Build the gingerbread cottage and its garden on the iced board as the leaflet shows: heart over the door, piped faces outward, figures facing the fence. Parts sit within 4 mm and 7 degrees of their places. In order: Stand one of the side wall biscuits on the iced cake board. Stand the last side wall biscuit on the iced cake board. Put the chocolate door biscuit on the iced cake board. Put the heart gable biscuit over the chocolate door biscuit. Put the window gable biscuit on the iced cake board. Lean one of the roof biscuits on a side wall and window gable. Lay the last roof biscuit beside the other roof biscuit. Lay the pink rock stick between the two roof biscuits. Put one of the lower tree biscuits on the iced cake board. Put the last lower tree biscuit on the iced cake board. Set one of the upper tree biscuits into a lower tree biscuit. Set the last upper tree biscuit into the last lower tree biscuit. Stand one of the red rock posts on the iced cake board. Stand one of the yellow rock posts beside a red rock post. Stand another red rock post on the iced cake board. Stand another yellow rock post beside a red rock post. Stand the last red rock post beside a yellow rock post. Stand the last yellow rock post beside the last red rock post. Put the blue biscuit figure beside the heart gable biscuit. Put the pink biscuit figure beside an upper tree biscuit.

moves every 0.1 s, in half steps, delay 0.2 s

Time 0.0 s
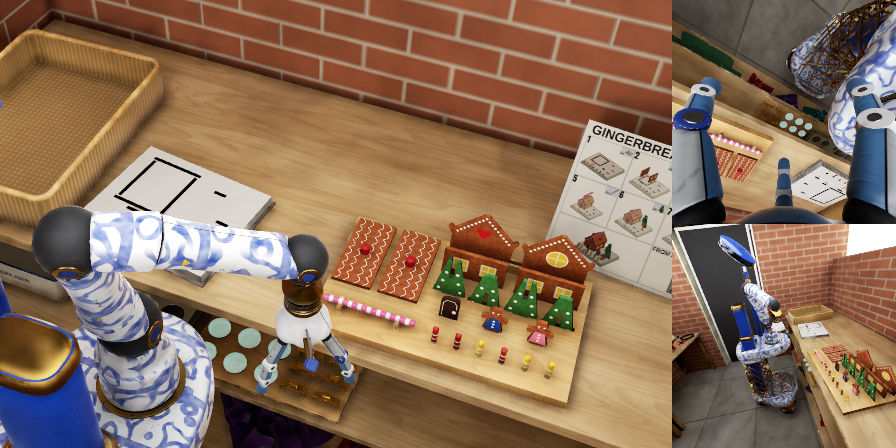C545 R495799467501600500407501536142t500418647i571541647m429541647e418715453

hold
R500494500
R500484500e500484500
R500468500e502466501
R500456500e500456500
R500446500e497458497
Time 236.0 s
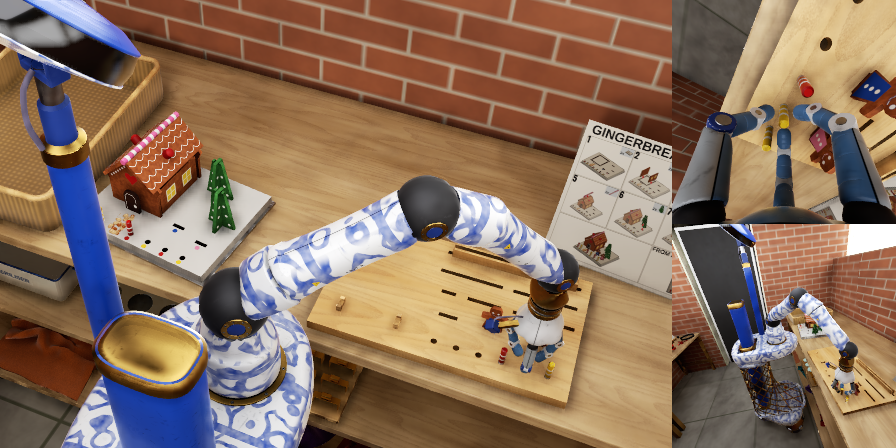C545 R601838498501600500534499594026t500479646i518510647m482511646e539724482

Rt500505500i496498500m503498500
hold
Rt500505500i496497500m504498500
Rt500505500i496497500m504498500
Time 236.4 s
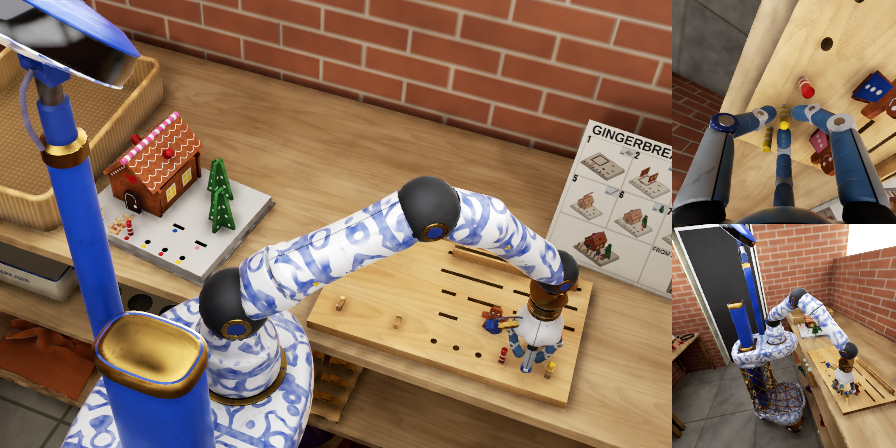C545 R601838498501600500534499594021t500482646i516509647m483510646e539724482

Rt500505500i496497500
Rt500505500i495498500m504498500
Rt500505500i495498500m504498500
Rt500500499i499500500m502499500
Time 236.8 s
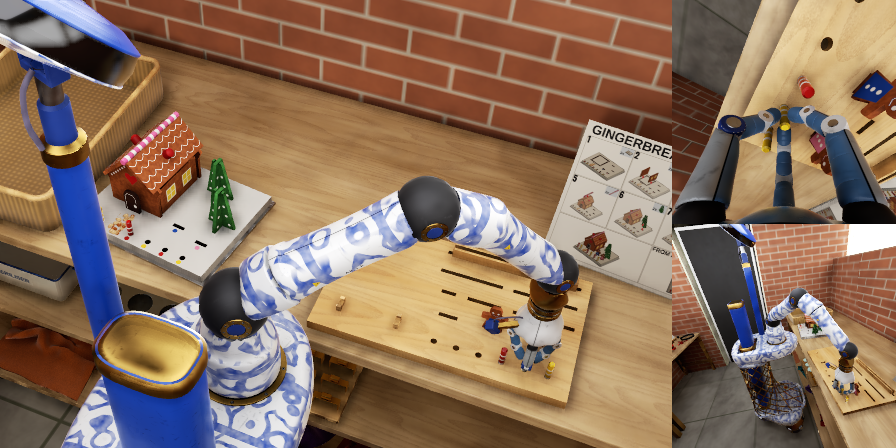C545 R601838498501600500534499594011t500488647i512506647m487508646e539724482

Rt500503498i494497496m505497497
Rt500507496i489494493m510494494
Rt500511495i486492491m513492492
hold
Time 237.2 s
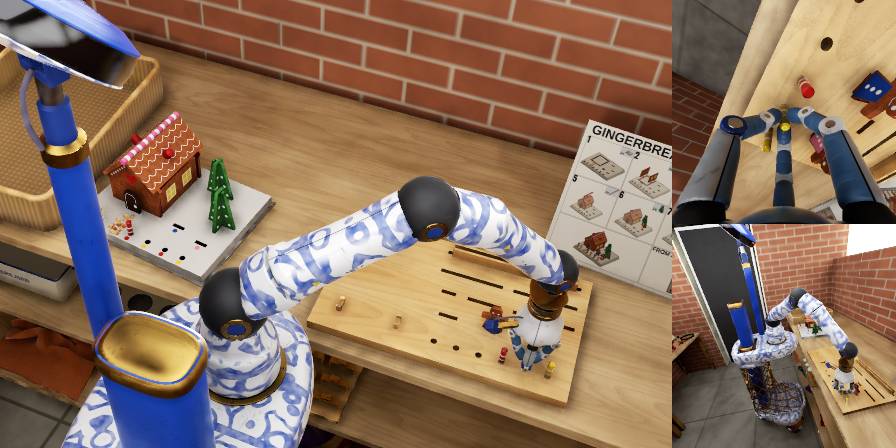C545 R601838498501600500534499594008t500489646i510506647m488507647e539724482

R500492500
R500484500
R500474500
R500468500
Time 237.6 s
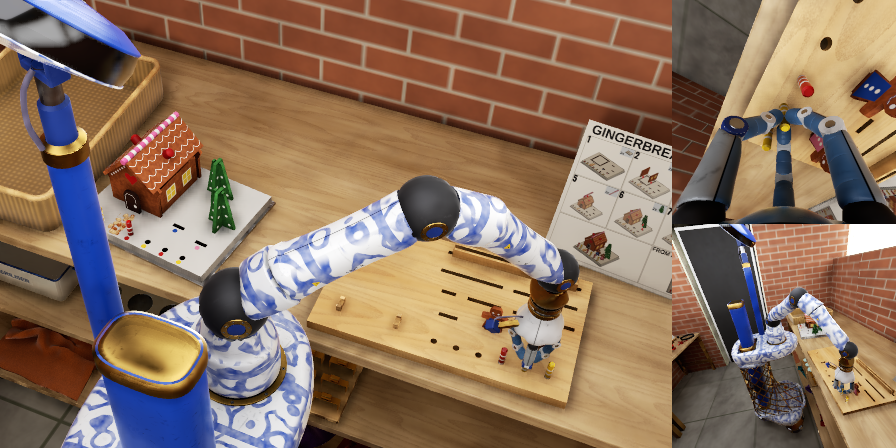C545 R601837498501600500534499594007t500490646i509505646m488507646e539724482

R500456500
R494444501
R478430508
R458422517
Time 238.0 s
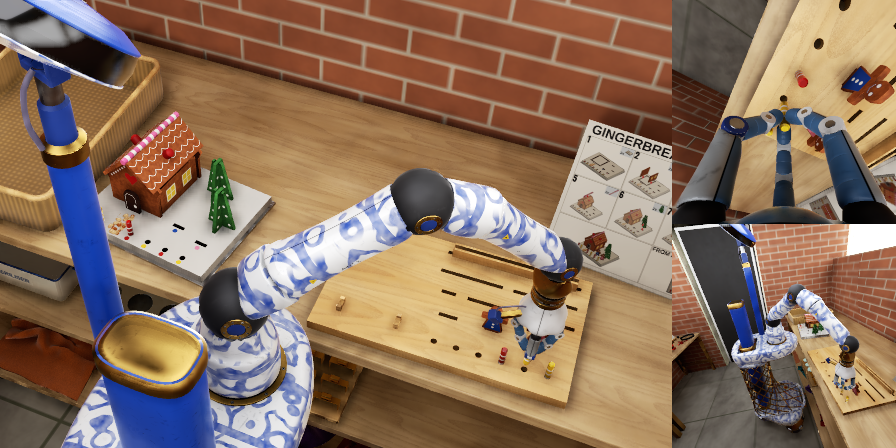C545 R601828498501600501534499594007t500490646i509505646m488507646e536720482

R435432527
R415452534500502503500
R403470540
R399482539499502502500
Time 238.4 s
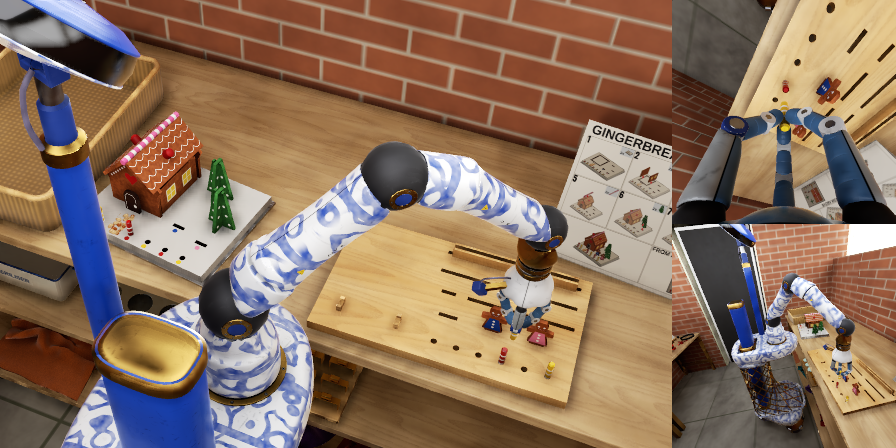C545 R590814502502600501534499594007t500490646i509505646m488507646e526708482

R398492540499504502500
R396500542
R396504542500502503500
R395506541i488492493m513493492
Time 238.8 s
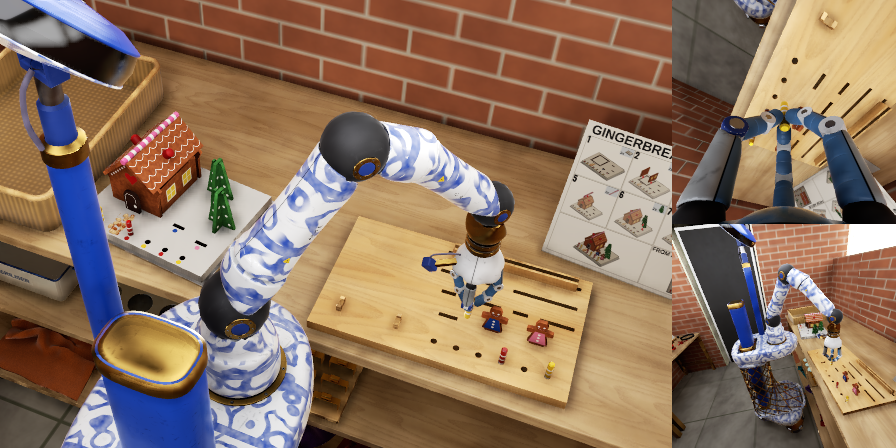C545 R569810511502600501537499593007t500490646i509505646m488507646e512697485

R396506539499502502500
R398506540499504502500
R398506540
R398506540500502503500
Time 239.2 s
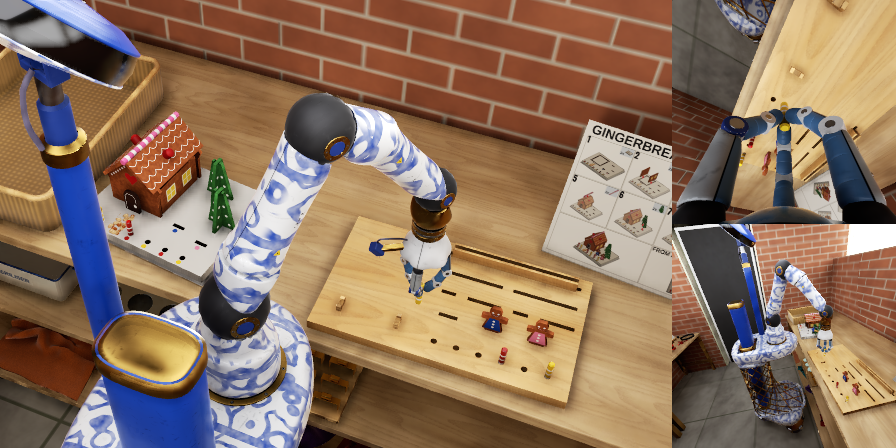C545 R546812520502600500538499592007t500490646i510505646m489507646e500692487

R398506540
R399506539499502502500i486494492
R399506539
R400506540502504501500
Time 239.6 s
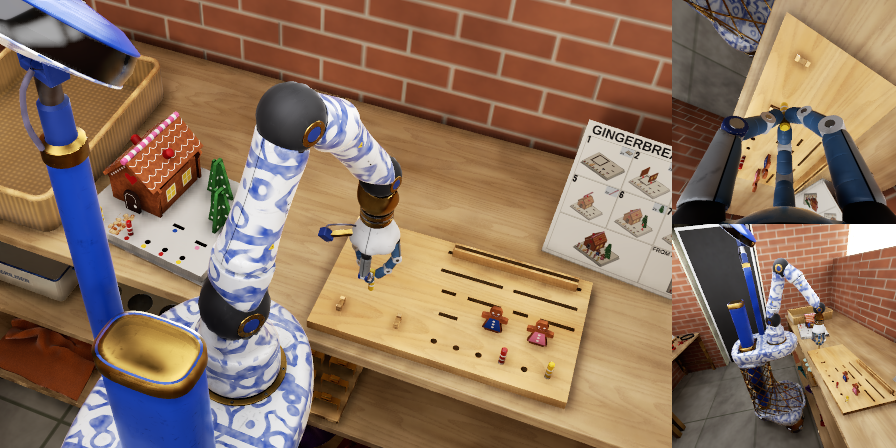C545 R524813530501600500540499592006t500490646i510504646m489507646e490689489

R400506540
R398506540
R399506542499502502500
R400506540
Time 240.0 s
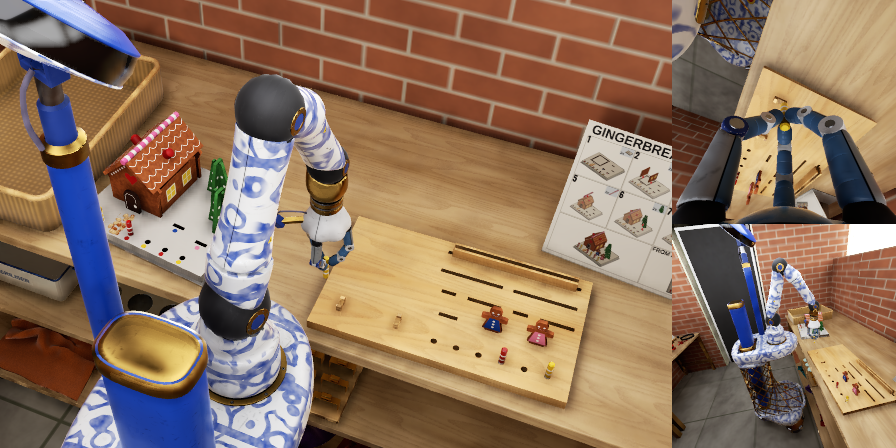C545 R502814538501600500542499591006t500490646i510504646m489507646e482687492

R399506542502502501500i486495492m511492493
R399506542502504501500e488508534
R398506543
R401506543500502503500
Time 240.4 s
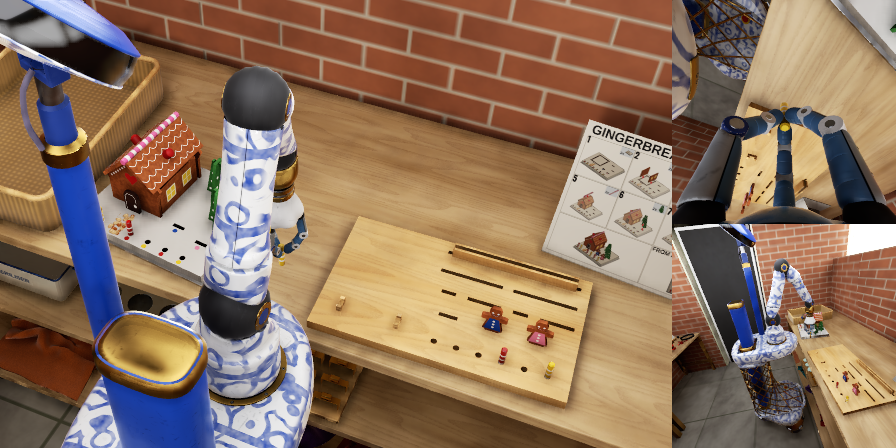C545 R480816547502600500543499590006t500490646i510504646m489507646e477688497

R399506542502502501500
R398506543502502501500
R399506542500502503500
R399508542500504503500
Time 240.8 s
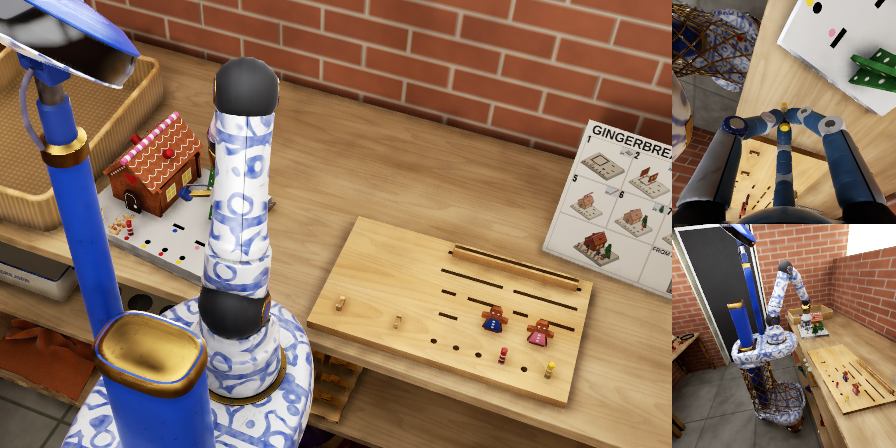C545 R458817557502600500545499589006t500490646i510505646m489507646e473691506

R399510542
R399510542502502501500
R398514540
R400518540502502501500
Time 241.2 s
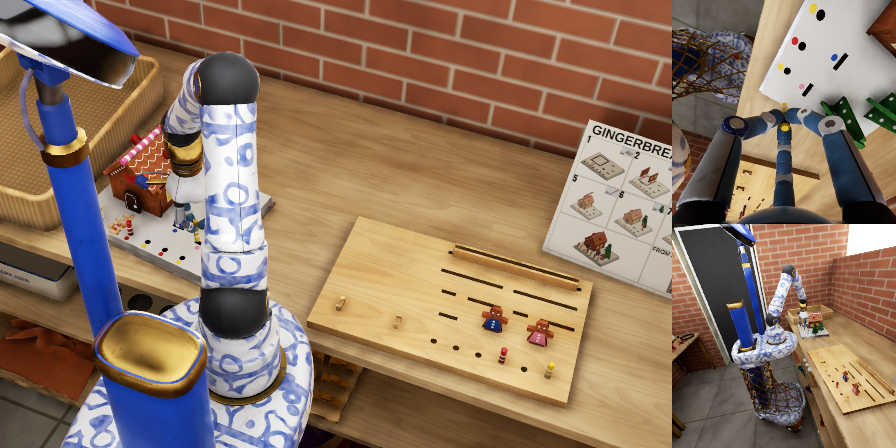C545 R435819566501600499547500588006t500490646i510505646m489507646e465696517

R411526536
R425534532
R450538521
R476536511
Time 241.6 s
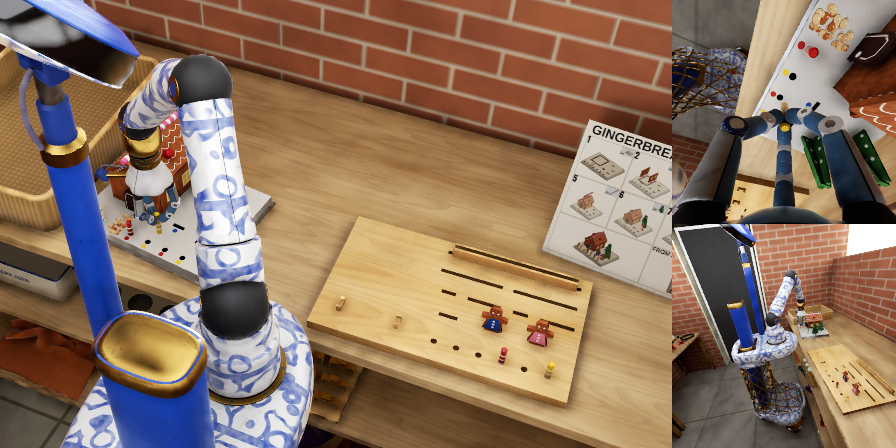C545 R415824574501600499548500588006t500490646i510505646m489507646e454705527

R493520505
R499506502
hold
Ri486496493m511491493
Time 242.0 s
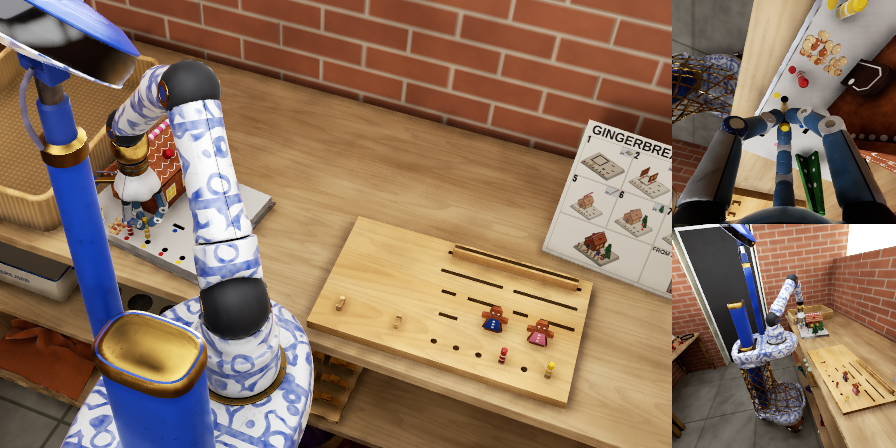C545 R410830576501600500548500588006t500490646i510505646m489507646e448711532

R501500498502500501500
R501506498506500502500
R501510498509500505500
R500512497
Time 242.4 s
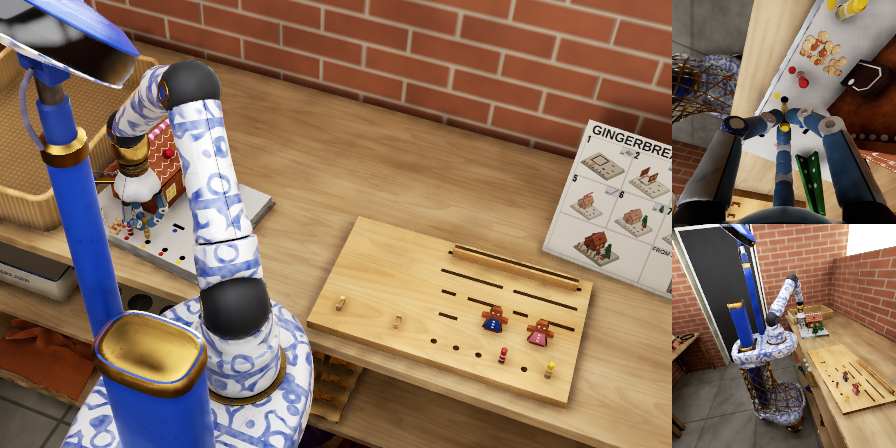C545 R410830576500600501548499588007t500490646i509506646m488506646e448711532

R501514498t500506497i492495496m509496496
R502514501i494494496
R502512501m511497495e502508507
R500510500e502508507
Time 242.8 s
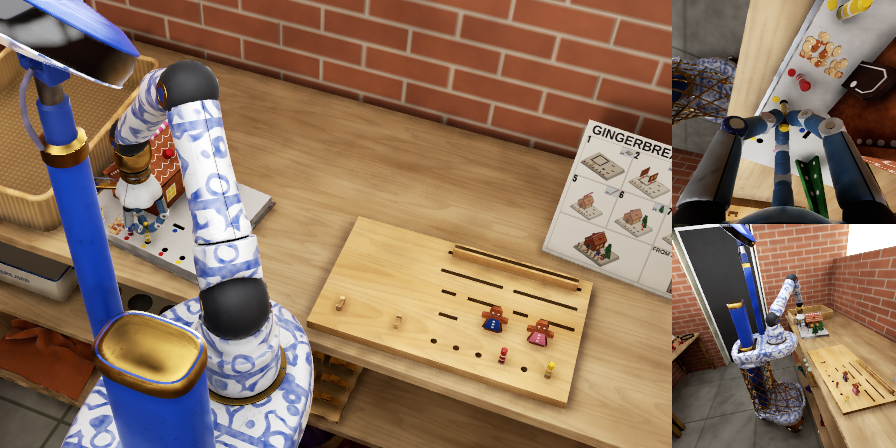C545 R410833576498600504548497588007t500490646i508507646m487505646e448711531

R501510498e499506504
Re497502503
R500502500
R500500500i493493496m511497495
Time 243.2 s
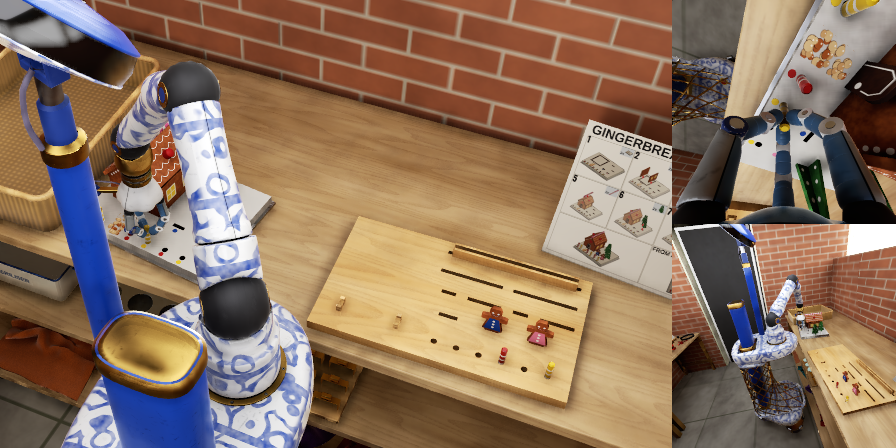C545 R410835576498600504548497588007t500490646i509507646m487506646e448713533

hold
R500500500
R500504500
R500510500i491495495m509495495
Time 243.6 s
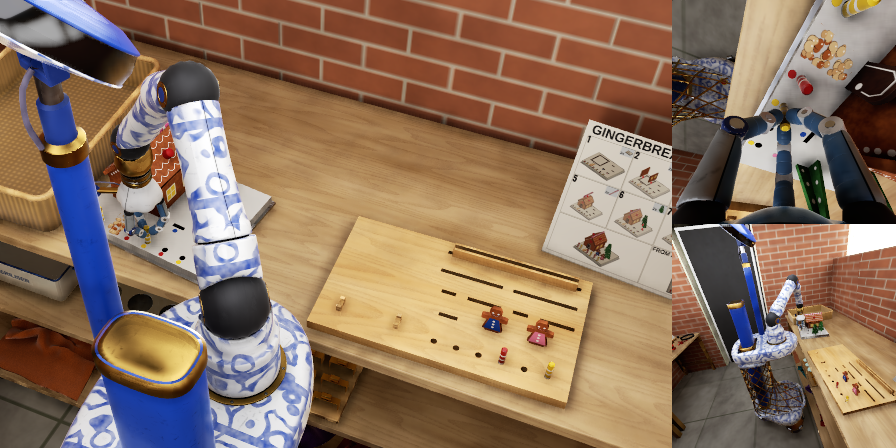C545 R410835576498600504548497588007t500490646i510505647m489507646e448713533

R500512500
R500512500t500505497i492497495m506495496
Rt500502499i497499499m502498499
Rt500499500i501500500m500501500
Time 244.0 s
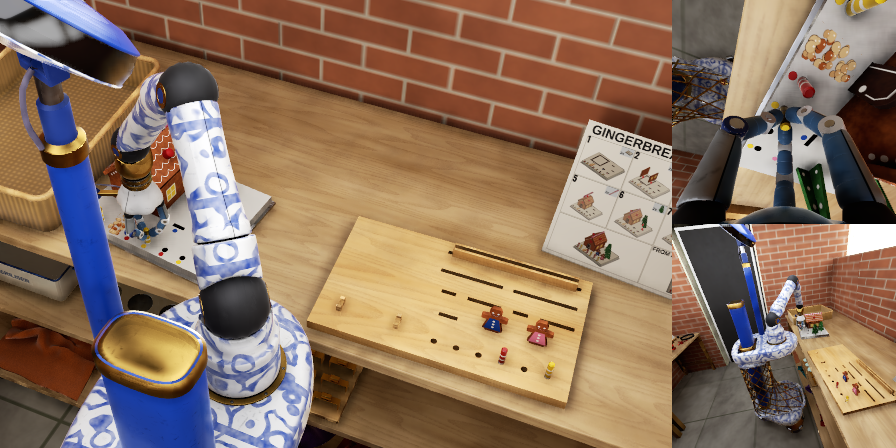C545 R410838576498600504548497588007t500490646i511504647m489508646e447714534

Rt500499500i501501500m499501500
Rt500498500i502501500m499501500
R501502498t500497500i502502500m498501500
Rt500493500i506504500m495503500
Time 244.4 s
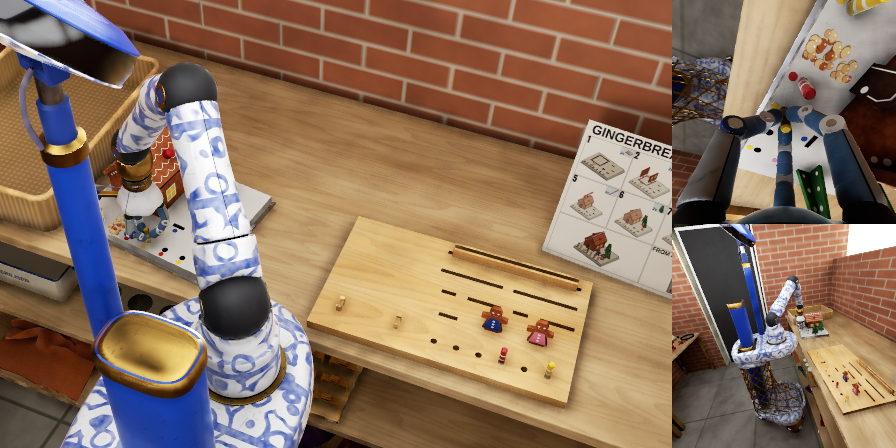C545 R410838576498600504548497588010t500489646i512505647m488509646e447714534

Ri504504500m495502500
Rm497501501
Rm499499501
R500498500t500499501i500501500
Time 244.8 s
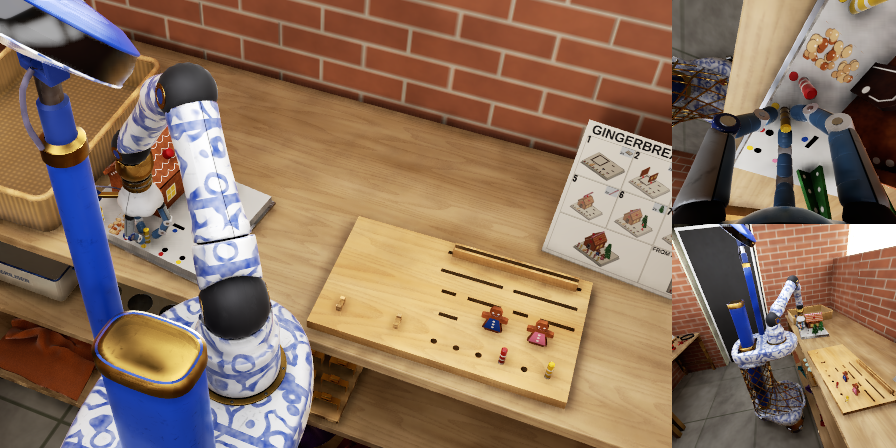C545 R410838576498600504548497588021t500483646i517508647m484511646e447714534

R500490500
R500480500
R502470501
R506464499t500498500i502501500m498501500
R519458492
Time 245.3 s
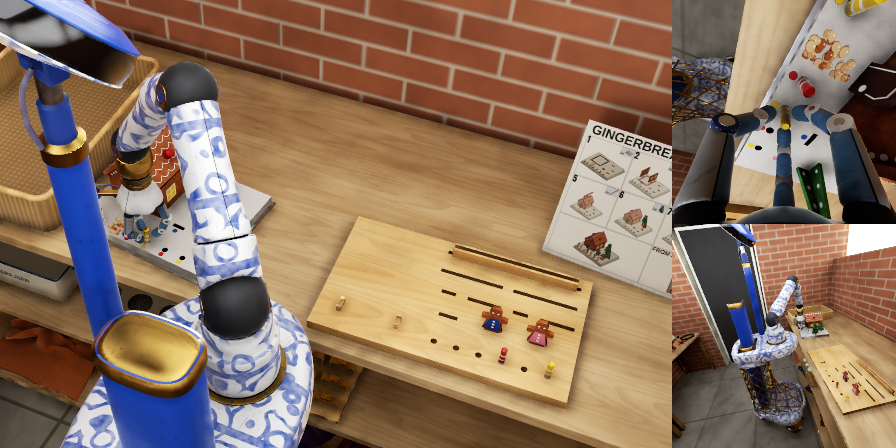C545 R410836576498600504548497588022t500481647i517509647m483510647e447713533

R537456483i501501500
R565464473
R587472465
R598480461498498499500
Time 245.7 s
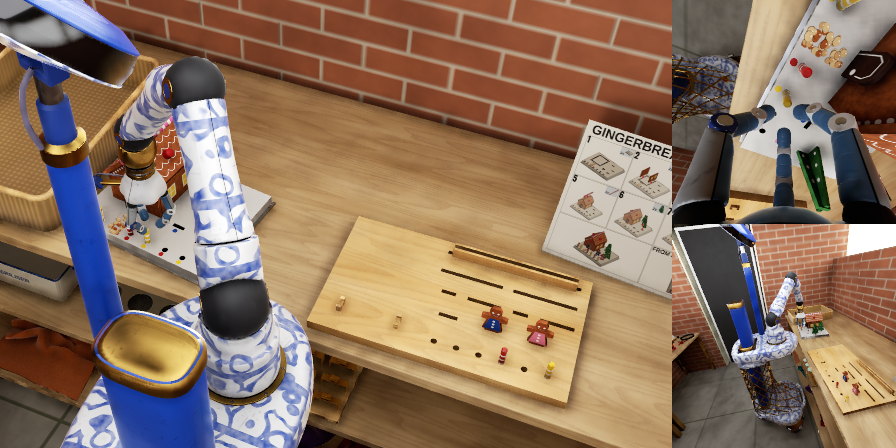C545 R414828574498600505548497588026t500479647i518510647m482510647e452707528

R600488460
R601492458498496499500
R604496458
R602498460498498499500e552482465
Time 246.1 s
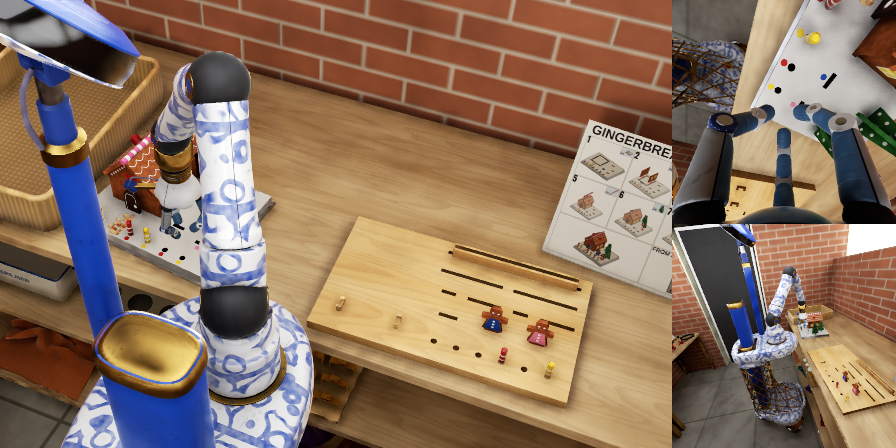C545 R434823566498600505547497588026t500479647i518511647m482511647e463698519

R602498460497498497500
R601498458497496500500
R601498458
R601498461498498499500
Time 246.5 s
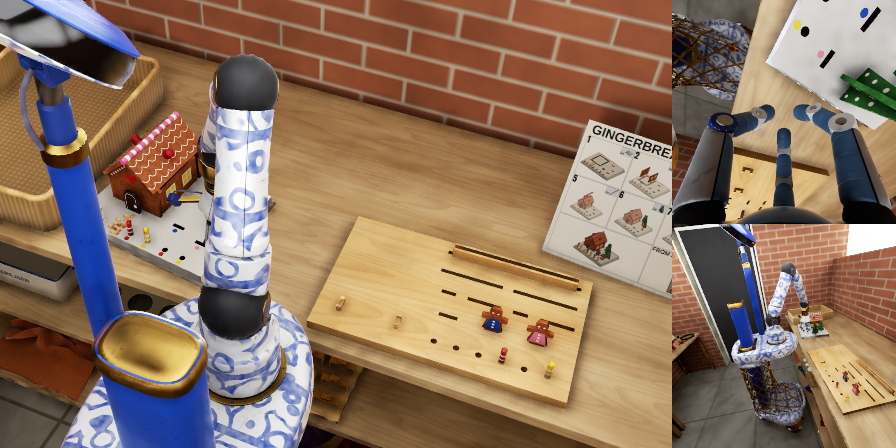C545 R456823557498600504545497589026t500479647i518511647m482511647e473693510

R600498460497498497500
R602498460498498499500
R600498460498498499500
R601498461498496499500
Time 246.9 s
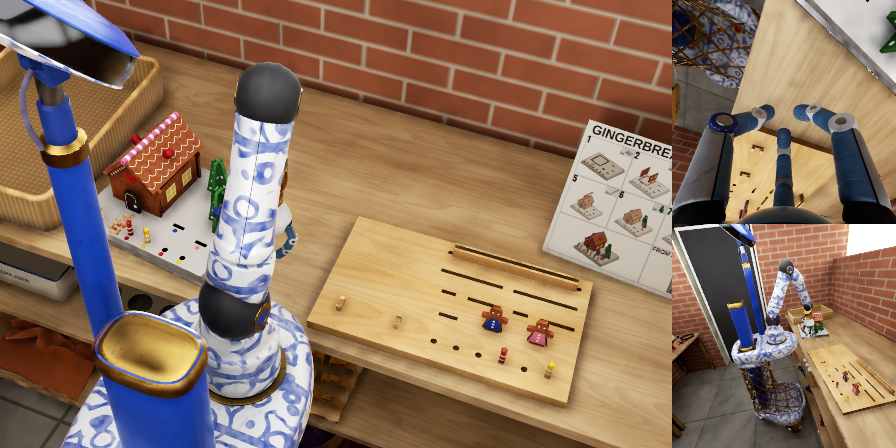C545 R479822548498600503543498590026t500479647i518511647m482511647e482691502

R601498461
R602498460498498499500
R602498460
R601498461500498497500
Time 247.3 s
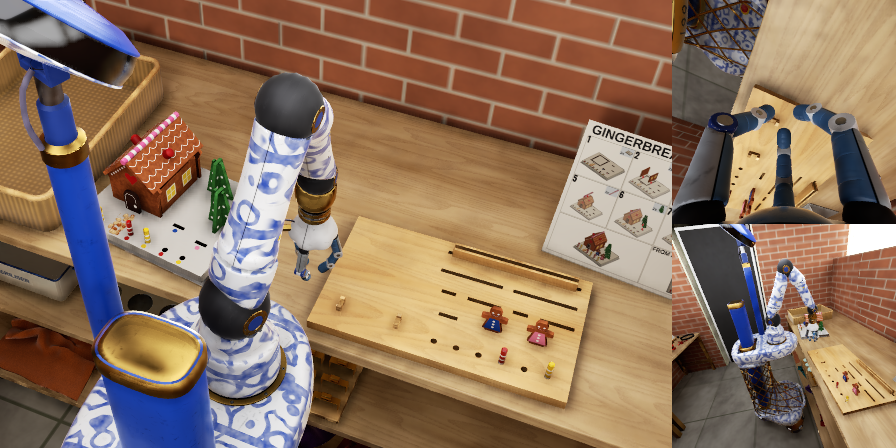C545 R501822539498600503541498591026t500479647i518511647m482511647e490690496

R601498461500496497500
R601496461
R601498461497498497500e545514477
R603498462497498497500
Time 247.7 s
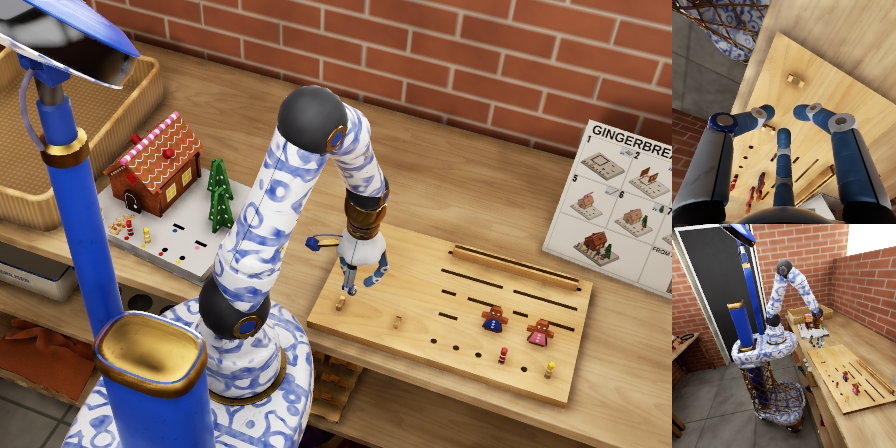C545 R523822529498600503539498592026t500479647i518511647m482511647e498692490

R603498462498496499500
R603498462
R601500461500498497500
R602502460500498497500
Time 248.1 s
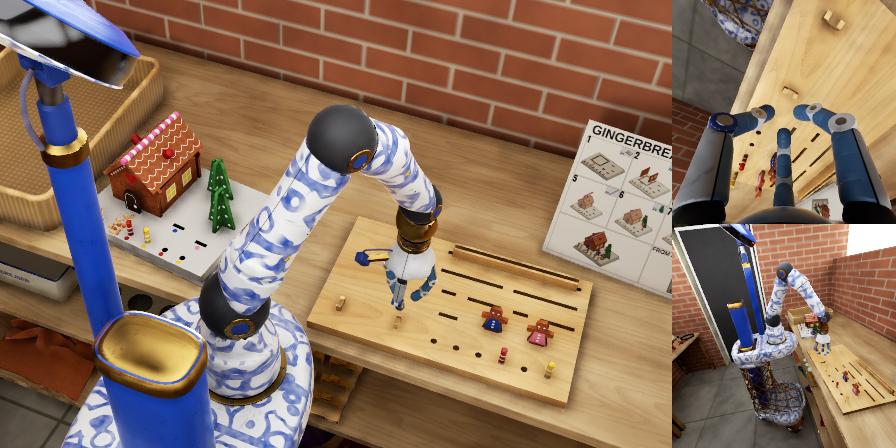C545 R545821520498600501537499593026t500479647i518511647m482511647e508695485

R602502460500498497500
R602506460500498497500
R600512463
R590520465
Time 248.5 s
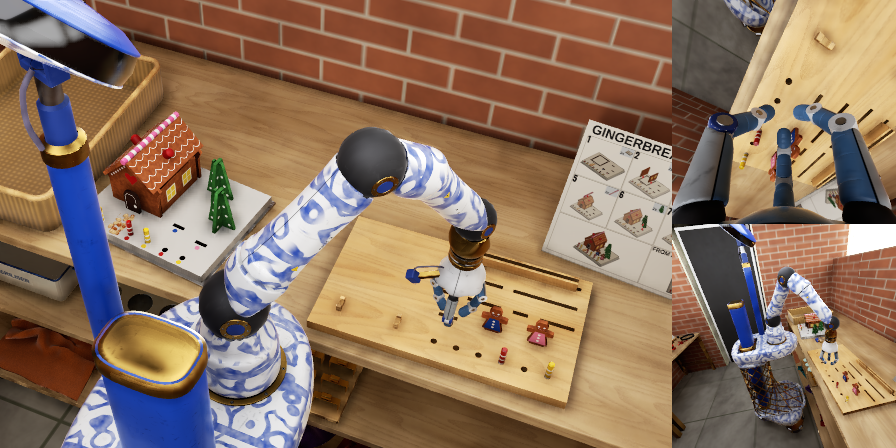C545 R567821511499600501535499594026t500479647i518511647m482511647e519701480

R578528471
R552534480500498497500
R528534491
R510522498
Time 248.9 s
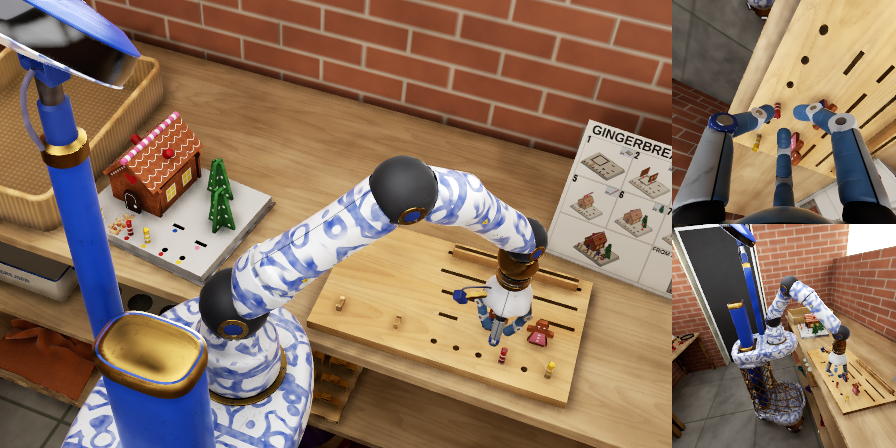C545 R587825503499600501535500594026t500479647i518511647m482511647e530711477

R502508501
hold
hold
hold
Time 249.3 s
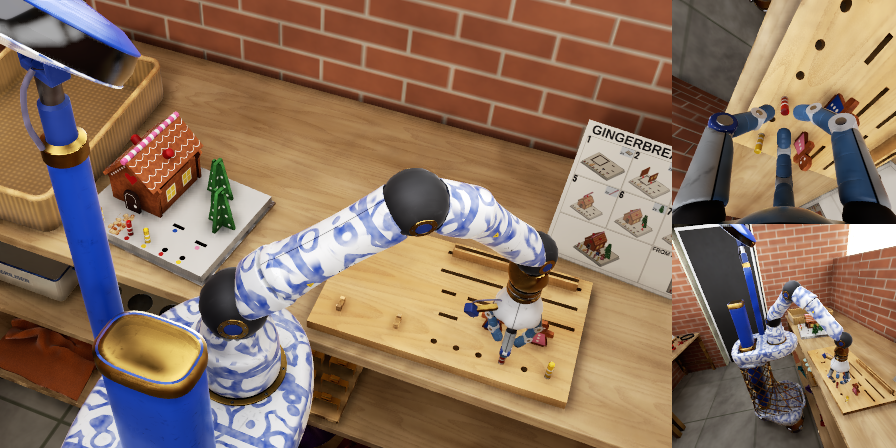C545 R591830502500600501534500594026t500479647i518511647m482511647e534715477

hold
R499510502497500500500
R499520502
R500526500498502499500
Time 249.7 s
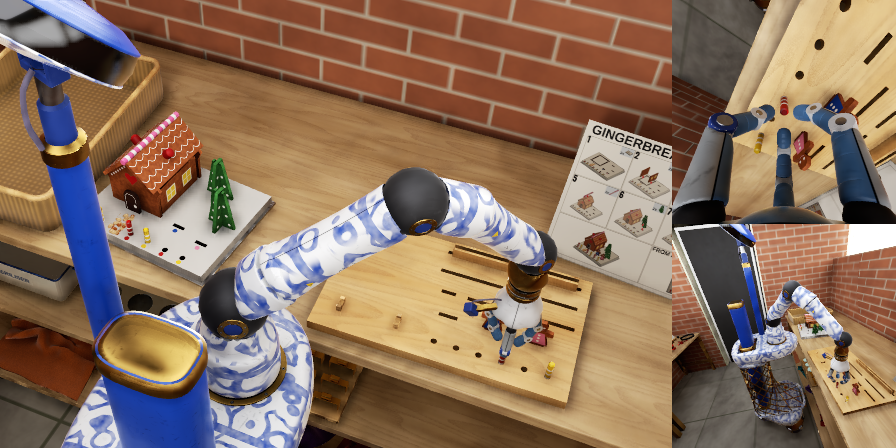C545 R591830502500600500534500594026t500479647i518511647m482511647e533715477

R500528500
R500522500
R500516500
hold
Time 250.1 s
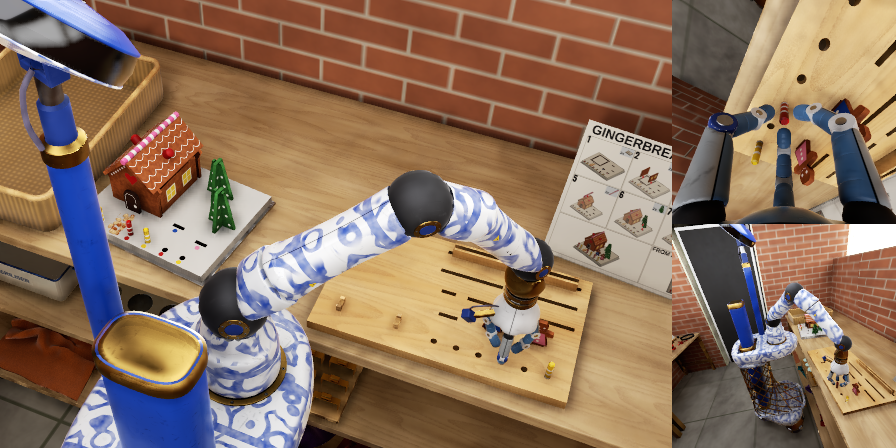C545 R591836502500600499535501594026t500479647i518511647m482511647e535718479

hold
hold
R500500500t500506500i495497500m505497500
hold
Rt500506500m505497500
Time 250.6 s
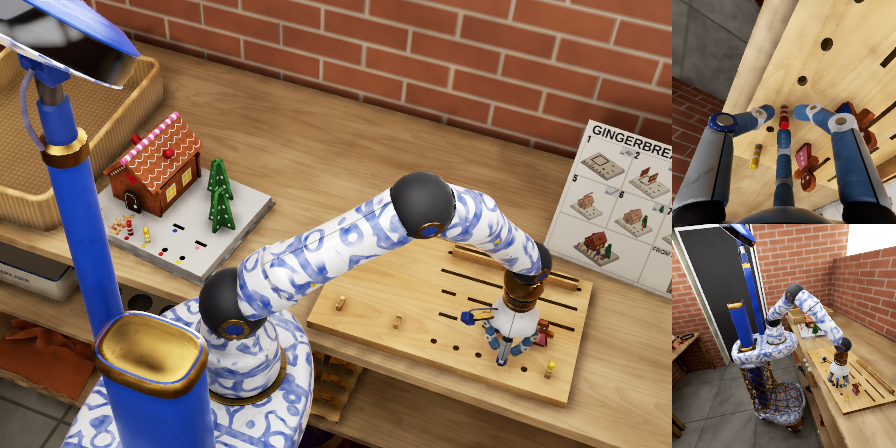C545 R591838502500600499535501594026t500479647i518511647m482511647e536719479

Rt500506500i495497500m505497500
Rt500506500i495497500m505497500
Rt500506500i495497500m505497500
Rt500502499i498499499m502499499
